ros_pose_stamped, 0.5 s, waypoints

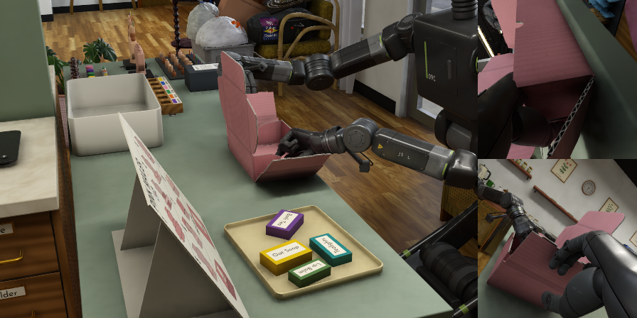R 600 -191 102, 4 71 -70, 5 70 71, 31, tips 15 24 124, 24 70 125, 6 69 125, -10 40 66, -22 39 59. L 621 126 36, 85 -5 -53, -2 99 -12, 0, tips 13 -41 124, 25 -52 126, 6 -54 125, -10 -43 57, -22 -42 51. Base. Camera 1069 1411 636, -24 -89 -39, -96 27 -3
right_pose: {position: {x: 0.5998, y: -0.1906, z: 0.1019}, orientation: {x: 0.030, y: 0.922, z: 0.385, w: 0.009}}
right_gripper: {position: 0.0310}
right_thumb: {thumb_x: 0.0153, thumb_y: 0.0237, thumb_z: 0.1242}
right_index: {index_x: 0.0237, index_y: 0.0699, index_z: 0.1253}
right_middle: {middle_x: 0.0061, middle_y: 0.0694, middle_z: 0.1253}
right_ring: {ring_x: -0.0100, ring_y: 0.0402, ring_z: 0.0660}
right_little: {little_x: -0.0216, little_y: 0.0395, little_z: 0.0592}
left_pose: {position: {x: 0.6213, y: 0.1264, z: 0.0361}, orientation: {x: -0.036, y: 0.873, z: -0.046, w: 0.484}}
left_gripper: {position: 0.0000}
left_thumb: {thumb_x: 0.0128, thumb_y: -0.0412, thumb_z: 0.1243}
left_index: {index_x: 0.0247, index_y: -0.0518, index_z: 0.1257}
left_middle: {middle_x: 0.0064, middle_y: -0.0537, middle_z: 0.1247}
left_ring: {ring_x: -0.0102, ring_y: -0.0426, ring_z: 0.0568}
left_little: {little_x: -0.0217, little_y: -0.0418, little_z: 0.0513}
base: {forward: 0.0000, left: 0.0000, turn_left: 0.000}

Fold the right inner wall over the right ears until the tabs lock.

right_pose: {position: {x: 0.6011, y: -0.1156, z: 0.1021}, orientation: {x: 0.021, y: 0.907, z: 0.421, w: 0.008}}
right_thumb: {thumb_x: 0.0154, thumb_y: 0.0237, thumb_z: 0.1242}
right_index: {index_x: 0.0237, index_y: 0.0700, index_z: 0.1253}
right_middle: {middle_x: 0.0061, middle_y: 0.0696, middle_z: 0.1257}
right_ring: {ring_x: -0.0100, ring_y: 0.0402, ring_z: 0.0662}
right_little: {little_x: -0.0214, little_y: 0.0389, little_z: 0.0601}
left_pose: {position: {x: 0.6215, y: 0.1282, z: 0.0197}, orientation: {x: -0.033, y: 0.861, z: -0.038, w: 0.507}}
left_thumb: {thumb_x: 0.0198, thumb_y: -0.0781, thumb_z: 0.1044}
left_index: {index_x: 0.0184, index_y: -0.0330, index_z: 0.1167}
left_middle: {middle_x: 0.0051, middle_y: -0.0381, middle_z: 0.1157}
left_ring: {ring_x: -0.0102, ring_y: -0.0435, ring_z: 0.0557}
left_little: {little_x: -0.0213, little_y: -0.0418, little_z: 0.0513}
base: {forward: 0.0001, left: -0.0002, turn_left: 0.000}
